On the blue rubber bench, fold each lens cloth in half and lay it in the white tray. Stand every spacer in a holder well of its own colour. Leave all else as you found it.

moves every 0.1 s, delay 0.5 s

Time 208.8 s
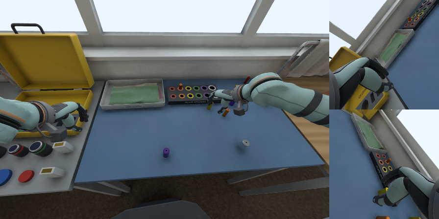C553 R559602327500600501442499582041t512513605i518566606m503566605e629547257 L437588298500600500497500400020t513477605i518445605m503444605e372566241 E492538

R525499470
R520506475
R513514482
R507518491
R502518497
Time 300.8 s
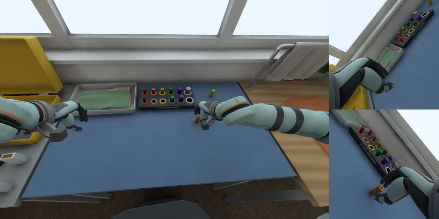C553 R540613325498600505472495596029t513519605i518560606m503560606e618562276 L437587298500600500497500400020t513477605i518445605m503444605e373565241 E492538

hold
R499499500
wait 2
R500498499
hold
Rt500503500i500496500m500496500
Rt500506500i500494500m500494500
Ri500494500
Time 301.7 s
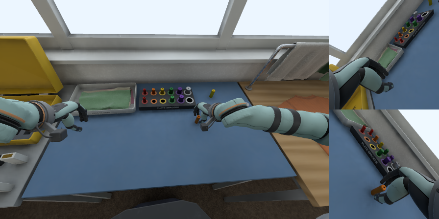C553 R540613325498600505472495596029t513519605i518560606m503560606e618563276 L437587298500600500497500400020t513477605i518445605m503444605e373565242 E492538

Rt500505500i500494500m500494500
Rt500504500i500494500m500494500
Rt500505500i500494500m500494500
Rt500505500i499493500m500494500
Rt500500499i499498500m500494500
Rt500504499i499496499m500498499
Rt501509497i500494497m500498498
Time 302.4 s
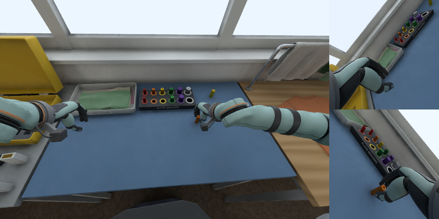C553 R540613325498600505472495596015t513525605i518552606m503552606e618563276 L437587298500600500497500400020t513477605i518445605m503444605e373565242 E492538

Rt501512497i500494497
Rt501509498i500495498
hold
hold
R500493499
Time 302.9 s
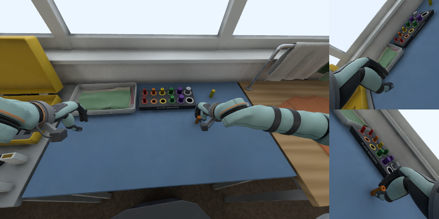C553 R540613325498600505472495596010t513526605i518549606m503548606e618563276 L437587298500600500497500400020t513477605i518445605m503444605e373565242 E492538

R500486499
R500478499
R498473500i499494498
R487476506500502500500t501508498
R475481512500503500500
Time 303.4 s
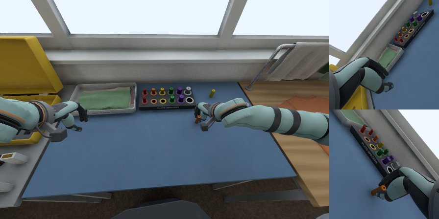C553 R540613325498600505472495596010t513527605i518549606m503548605e618562276 L437587298500600500497500400020t513477605i518445605m503444605e373565241 E492538

R466489516500503500500t501509498
R463496518500503500500i500493498
R462498518501504500500t501510497m501497499
R462498517501504500500
R462498517501504500500
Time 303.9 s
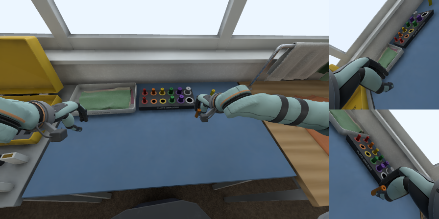C553 R534601328499600505474495597010t513527605i518549606m503548605e613559283 L437587298500600500497500400020t513477605i518445605m503444605e372565242 E492538

R463498518501504500500i499492497m500496498
R463499518500503501500
R463499518500503501500
R467499516
R472499513
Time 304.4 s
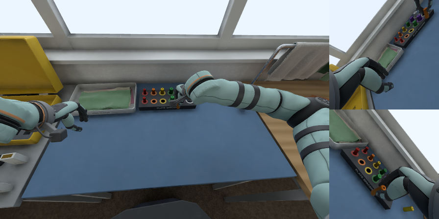C553 R513600338500600505482495598009t513527605i518549606m504549606e591565297 L437587298500600500497500400020t513477605i518445605m503444605e373565241 E492538

R478502511
R484506508
R491509504
R497509501
R501505500
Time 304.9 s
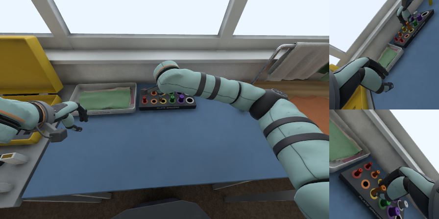C553 R494601347500600504486496599009t512527605i518549606m503548605e571566304 L437587298500600500497500400020t513477605i518445605m503444605e373565241 E492538

R501501499
hold
hold
hold
hold
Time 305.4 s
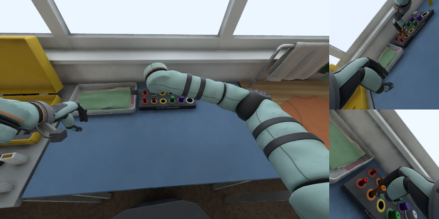C553 R489605350499600505486495599009t512527605i518549606m503548605e565568304 L437587298500600500497500400020t513477605i518445605m503444605e373565241 E492538

R502498499
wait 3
R501499498
R502500498
R502502498
R501504498e499500500
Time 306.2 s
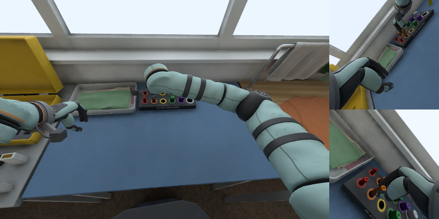C553 R489605350499600505486495599009t512527605i518549606m503548605e565568304 L437587298500600500497500400020t513477605i518445605m503444605e373565241 E492538

R500506499
R501507499
R501507499
R501505499
R501503499
R501501499
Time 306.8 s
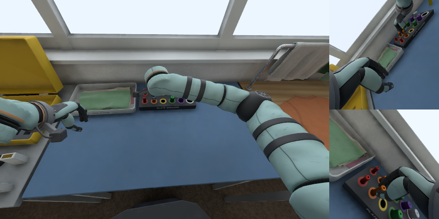C553 R489608350499600505486495599009t512527605i518549606m503548605e566569304 L437587298500600500497500400020t513477605i518445605m503444605e373565241 E492538

hold
hold
hold
Rt501505499i500497499m500499500
Rt500499500i500499500m500499500
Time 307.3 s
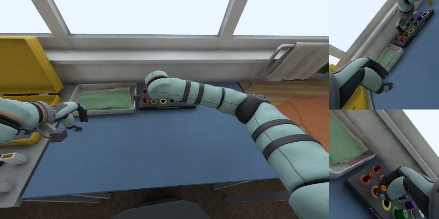C553 R489611350499600505486495599009t512527605i518549606m503548605e566571303 L437587298500600500497500400020t513477605i518445605m503444605e373565241 E492538

Ri500501500m500501500
Rt500498500i500502500m500502500
Rt500498500i500503500m500503500
Rt500498500i500503500m500503500
Rt500493500i500509500m500509500
Rt500495500m500509500
hold
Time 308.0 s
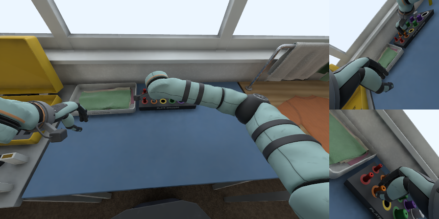C553 R489611350499600505486495599013t512525605i518550606m503549606e566571303 L437587298500600500497500400020t513477605i518445605m503444605e373565241 E492538

hold
Rt501500500
hold
hold
hold
